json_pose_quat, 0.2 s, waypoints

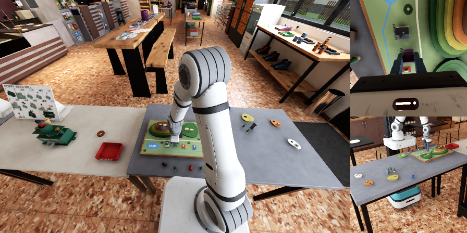R 398 191 50, 1 0 -100, 100 3 1, 25. Base. Camera 2 157 746, 67 6 -74, 9 -100 0
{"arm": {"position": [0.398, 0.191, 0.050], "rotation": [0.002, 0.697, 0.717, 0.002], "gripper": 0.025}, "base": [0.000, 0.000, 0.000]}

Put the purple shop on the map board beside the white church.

{"arm": {"position": [0.398, 0.191, 0.044], "gripper": 0.016}}
